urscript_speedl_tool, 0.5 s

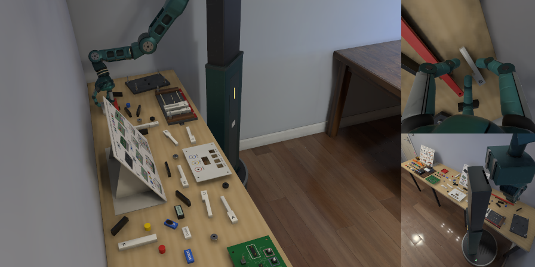R -531 906 1575, -18 98 -7, -77 -10 63, 36, tips 0 -27 152, 23 13 152, -23 13 152. Base. Camera 954, -2 58 82, 100 3 0

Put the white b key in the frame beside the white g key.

speedl(in_tool([-0.003, 0.006, 0.052, 0.00, 0.00, 0.00]), a=5)
rq_move(192)
set_thumb([0.000, 0.000, 0.000])
set_index([0.000, 0.000, 0.000])
set_middle([0.000, 0.000, 0.000])
set_base([0.000, 0.000, 0.000])
